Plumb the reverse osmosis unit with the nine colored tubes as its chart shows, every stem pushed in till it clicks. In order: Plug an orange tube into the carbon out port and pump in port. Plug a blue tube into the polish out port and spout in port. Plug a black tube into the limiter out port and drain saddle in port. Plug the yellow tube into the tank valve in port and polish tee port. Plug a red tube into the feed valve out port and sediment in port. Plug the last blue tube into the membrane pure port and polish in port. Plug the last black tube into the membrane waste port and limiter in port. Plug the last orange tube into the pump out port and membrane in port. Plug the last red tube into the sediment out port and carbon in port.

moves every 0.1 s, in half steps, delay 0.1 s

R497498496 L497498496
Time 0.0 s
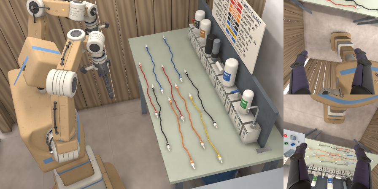C548 R440742477500600500461500592126t500426646i500574647e413688428 L422756556500600500539500408126t500575646i500426647e366690561

hold
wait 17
R499494496e502496500 L499492496
R499480496e502482500 L499478496e506484501
R497462496e498466502 L498460498e508470503
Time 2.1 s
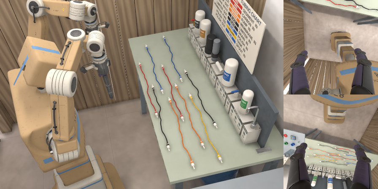C548 R440741477500600500461500592126t500426646i500574647e413687428 L422755556500600500539500408126t500575646i500426647e366690561

R497450496e491458505 L498450498e510462501
R498446498e485458508 L497446496e510460497
R498452498e495460505 L497452496e510462501
R499462496e510458499 L499462496e511464508
R499476496e525466492 L499476496e508474515
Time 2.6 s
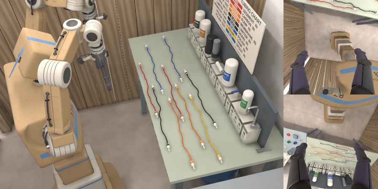C548 R440729477500600500461500592126t500426646i500574647e410677429 L422742556500600500539500408126t500575646i500426647e367680561

hold
hold
hold
hold
hold
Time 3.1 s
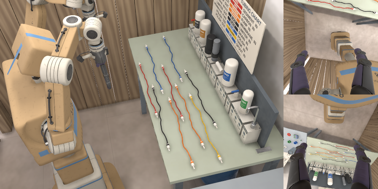C548 R440727477500600500461500592126t500426646i500574647e413672428 L422740556500600500539500408126t500575646i500426647e368677563

R499500496
R506504497500496500500 L500498498
R514512498500490500500
R524524501500484498500
R535536505500478498500
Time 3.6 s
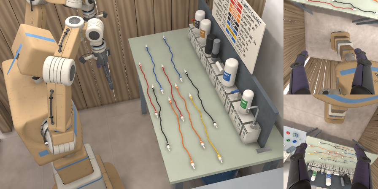C548 R443729478500600500456500590126t500426646i500574647e415673428 L422740557500600500539500408126t500575646i500426647e368677563

R544546510500470498500
R551556515503464495500e575528503
R555564518507460495500e589538499
R560576526511456494500e596550496
R559584532515456494500e600560494
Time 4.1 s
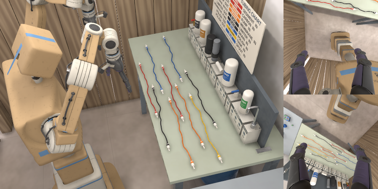C548 R456745483502600502430500571126t500426646i500574647e433679428 L422740557500600500539500408126t500575646i500426647e368677563

R558586538521458491500e602574489
R557588542525460488500e597586484
R557586542528464486500e592600479
R558584540532472483500e585610472
R561582534534480481500e574618465
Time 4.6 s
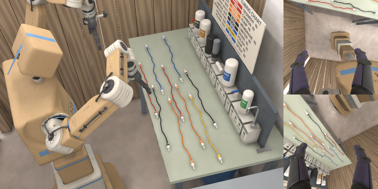C548 R473770495506597525409496540126t500426646i500574647e459700425 L422740557500600500539500408126t500575646i500426647e367677563

R564576521531488477500e559620461
R566572507527496474500e546622457
R568568492522504473500e532618457
R570566478518510473500e519614453 Le508502499
R567562462512514474500e506606455
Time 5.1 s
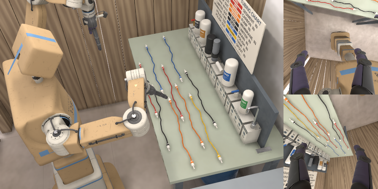C548 R492790499524585547407507535126t500426646i500574647e474732415 L422740556500600500539500408126t500575646i500426647e367676563

R564558450506516475500e499594452
R554552444501518476500e494580456
R546544441497518478500e489568465
R537534446495514482500e487554469
R528528454494512487500e489542477
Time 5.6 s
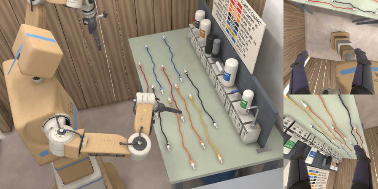C548 R509805485547577543416524548126t500426646i500574647e474755403 L423740556500600500539500408126t500575646i500426647e367677563

R517520465497510490500e490530485
R507508479497506494500
hold
hold
hold
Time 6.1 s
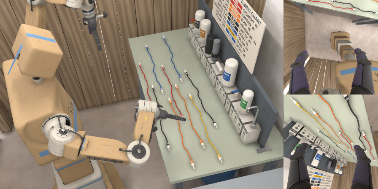C548 R513809478554575538420531552126t500426646i500574647e472761399 L423740556500600500539500408126t500575646i500426647e367677563

hold
hold
R496494499
R494494499
hold
hold
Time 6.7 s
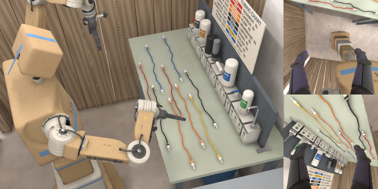C548 R512808478554575538420531552126t500426646i500574647e472761399 L423740556500600500539500408126t500575646i500426647e367677563

hold
R497494508504500497500
R495484533511502494500e496522513
R493470566525504490500e488542528
R496458585535512489500e479564537
R501452579543524492500e464582544
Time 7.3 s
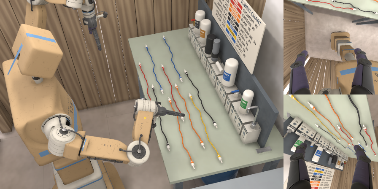C548 R512805486557569544422529556126t500426646i500574647e471766402 L423740556500600500539500408126t500575646i500426647e367677563

R509458547545540502500e450596546
R516484502540558514500e430604549
R515528451529570530500e419596540
R498576413517574548500e412586533
R471608397508568557500e417568524
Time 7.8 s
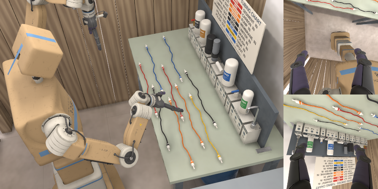C548 R516801493570561538453498588126t500426646i500574647e454791416 L422740556500600500539500408126t500575646i500426647e367677563

R447616401501556561500e426552517
R438604418498544555500
R448570445498528539500
R472532474497514519500
hold
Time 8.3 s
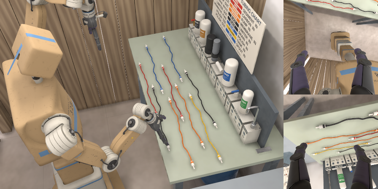C548 R504828471543589513501485599126t500426646i500574647e435805421 L422740556500600500539500408126t500575646i500426647e368677563

R497500496
hold
hold
hold
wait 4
L502502498
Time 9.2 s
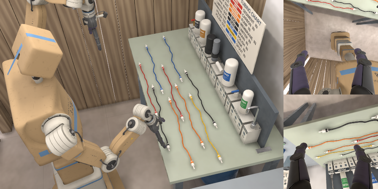C548 R503830469541590511504486599126t500426646i500574647e434805421 L422740556500600500539500408126t500575646i500426647e368677563

L510510497502500498500
L524518497504498497500
L536528497503496495500e538520513
R500498498 L549540493503496493500e550532523
L559550489501494490500e554540526
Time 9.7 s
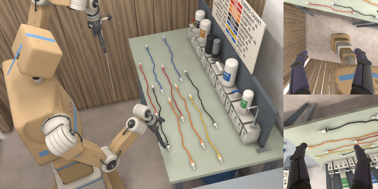C548 R503830469541590511504486599126t500426646i500574647e434805421 L429746556502600502540501408126t500575646i500426647e372679565

L568558482498490486500e559550530
L575564475495486480500e561562534
L583570470491480477500e564574535
L586572463484474476500e562586535
L587572459478468473500e558596536
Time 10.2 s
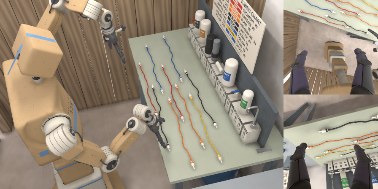C548 R503830469541590511504486599126t500426646i500574647e434805421 L451764550516599499552490415126t500575646i500426647e388693572

L583570462472460474500e550604535
L580568468468452474500e543612532
L574564479466446475500e531616530
L568562492464438477500e518620528
L558562508463432481500e509616521
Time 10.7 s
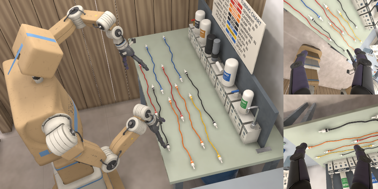C548 R503830469541590511504486599126t500426646i500574647e434805421 L474783542541590485576457451126t500575646i500426647e401721581

Re505498503 L546562522464432487500e500612514
L533564536466430489500e492612511
L521566547471430492500e485600508
L508564553475436496500e480586505
L500562555479440497500e480576501
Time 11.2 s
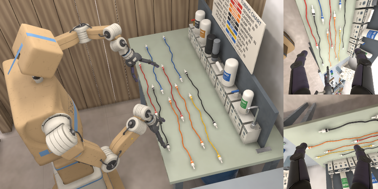C548 R503830469541591511504486599126t500426646i500574647e434805420 L485800551557582490581445519126t500575646i500426647e401750584

L493554550484448498500e480562499
L488544542488458500500e483554494
L487532532492470501500
L489522520496480501500
L495508507
